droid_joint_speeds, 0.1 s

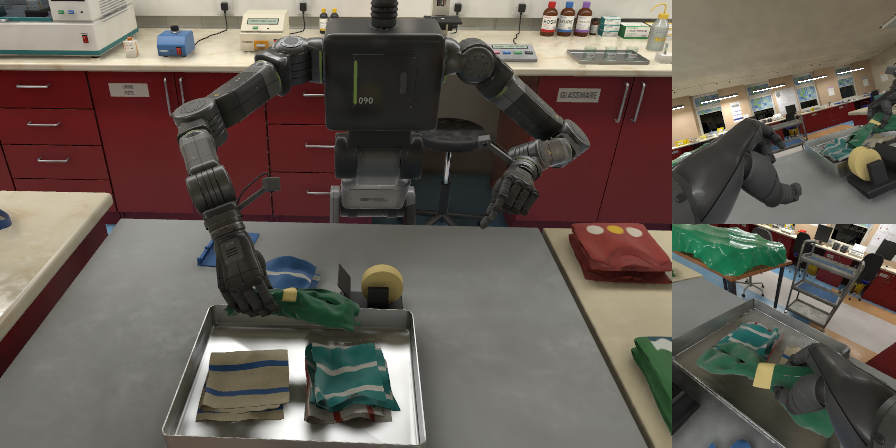R joints 77 36 -72 58 89 -52 14, 669 -214 899, -9 37 -93, 99 16 -4, 0, tips 19 42 122, 21 60 124, 4 53 127, -12 50 121, -28 52 109. L joints 5 52 -14 127 21 -24 54, 481 194 966, 57 -53 -63, -74 0 -67, 37, tips 15 -11 124, 15 -83 125, 7 -43 74, -10 -40 66, -21 -39 59. Torso joints 275. Base. Camera 1451 -80 1520, -86 -2 -51, -2 100 0

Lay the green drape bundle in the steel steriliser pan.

[-0.05, -0.03, 0.02, -0.07, 0.01, 0.04, -0.06, 1.00, 0.000, 0.000, 0.000, 0.000, 0.000, 0.000, 0.000, 0.000, 0.000, 0.000, 0.000, 0.000, 0.000, 0.000, 0.000, 0.00, 0.00, 0.00, 0.00, 0.00, 0.00, 0.00, 0.61, 0.000, 0.000, 0.000, 0.000, 0.000, 0.000, 0.000, 0.000, 0.000, 0.000, 0.000, 0.000, 0.000, 0.000, 0.000, 0.000, 0.000, 0.000, 0.00]
